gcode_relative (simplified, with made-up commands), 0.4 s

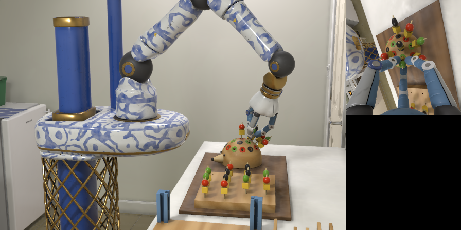R 456 -72 122, -32 35 -88, 57 -67 -47, 12, tips 0 -15 147, 10 6 147, -12 7 147. Base. Camera 558 -1656 503, -22 96 -20, 98 22 -1

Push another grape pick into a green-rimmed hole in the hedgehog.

G91 G1 X-1.2 Y-0.3 Z-3.0 A0.0 B0.0 C0.0 S0.1
